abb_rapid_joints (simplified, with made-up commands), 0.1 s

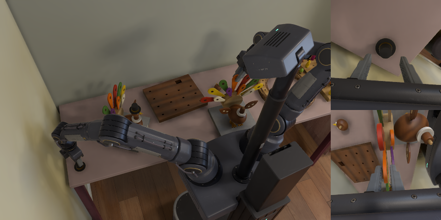R joints -16 -1 -14 116 1 62 -81, 351 -184 267, 6 37 -93, -99 15 0, 16. L joints 57 38 8 71 -20 57 68, 367 634 75, 0 0 -100, -94 -35 0, 56. Torso joints 527. Base. Camera -413 538 1318, 55 -25 -79, -42 -91 0
T_ROB_R: MoveAbsJ [-15.8,-1.2,-14.4,116.1,1.5,61.7,-81.2], v10, fine, tool0;
T_ROB_R: g_MoveTo 15.6;
T_ROB_L: MoveAbsJ [56.9,37.8,7.6,71.0,-20.3,57.0,67.7], v10, fine, tool0;
T_ROB_L: g_MoveTo 55.6;
Set_torso [526.7];
Set_base [0.0,0.0,0.0];

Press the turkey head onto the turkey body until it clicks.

T_ROB_R: MoveAbsJ [-15.7,-2.8,-14.2,113.3,1.0,65.9,-80.8], v150, fine, tool0;
Set_base [-0.1,0.0,0.0];
